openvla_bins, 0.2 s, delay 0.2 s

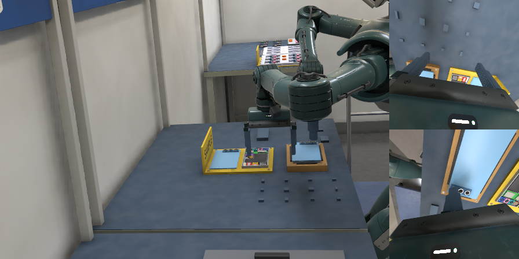R 376 21 1701, 9 96 26, -93 17 -32, 0. L 210 58 1479, 9 95 29, -98 4 17, 110. Base. Camera 592, -9 -95 -29

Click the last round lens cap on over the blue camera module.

129 138 131 128 128 128 0 128 128 128 128 128 128 254 128 128 128
